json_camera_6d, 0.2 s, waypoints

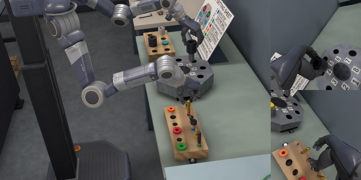R 218 39 1448, 9 81 58, 86 -36 37, 35, tips 15 22 124, 24 72 125, 7 72 125, -10 40 66, -21 40 59. L 273 -226 1704, 8 81 58, -94 -13 32, 40, tips 16 -19 124, 24 -75 125, 5 -73 125, -10 -43 56, -22 -42 51. Base. Camera 1820, -9 -81 -58
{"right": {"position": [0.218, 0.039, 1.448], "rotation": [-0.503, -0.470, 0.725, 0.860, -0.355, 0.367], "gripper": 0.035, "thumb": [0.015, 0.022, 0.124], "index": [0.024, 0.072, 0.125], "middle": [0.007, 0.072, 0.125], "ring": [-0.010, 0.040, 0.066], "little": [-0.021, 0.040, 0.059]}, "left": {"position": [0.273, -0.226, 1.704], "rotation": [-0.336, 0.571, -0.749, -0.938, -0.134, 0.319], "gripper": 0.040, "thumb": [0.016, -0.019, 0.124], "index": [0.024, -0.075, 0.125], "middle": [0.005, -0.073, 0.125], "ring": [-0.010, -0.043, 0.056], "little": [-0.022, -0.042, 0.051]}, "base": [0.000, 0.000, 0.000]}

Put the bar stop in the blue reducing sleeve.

{"right": {"position": [0.228, 0.078, 1.418], "rotation": [-0.501, -0.467, 0.728, 0.861, -0.354, 0.366], "gripper": 0.035, "thumb": [0.015, 0.022, 0.124], "index": [0.024, 0.072, 0.125], "middle": [0.007, 0.072, 0.125], "ring": [-0.010, 0.040, 0.066], "little": [-0.021, 0.040, 0.059]}, "left": {"position": [0.287, -0.203, 1.664], "rotation": [-0.337, 0.570, -0.749, -0.938, -0.129, 0.323], "gripper": 0.026, "thumb": [0.019, -0.058, 0.111], "index": [0.022, -0.053, 0.120], "middle": [0.005, -0.055, 0.118], "ring": [-0.010, -0.043, 0.056], "little": [-0.021, -0.041, 0.051]}, "base": [0.000, 0.000, 0.000]}
